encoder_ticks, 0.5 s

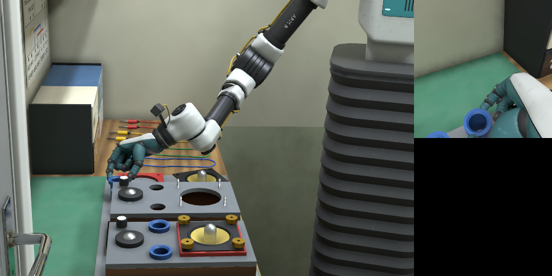R joints -6 35 70 -21 -51 145, 379 -634 66, 61 -23 -76, -35 -94 0, 22, tips 15 20 124, 14 71 125, 7 44 69, -10 40 62, -21 39 55. Torso joints 452. Base. Camera 1743 -95 697, -92 -21 -34, -24 97 4
1982,2449,2842,1806,1463,3697,22,15,20,124,14,71,125,7,44,69,-10,40,62,-21,39,55,452,0,0,2048

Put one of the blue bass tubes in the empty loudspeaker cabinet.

1962,2474,2906,1844,1412,3684,8,16,36,121,16,56,122,7,44,64,-9,41,57,-21,40,52,452,0,0,2048
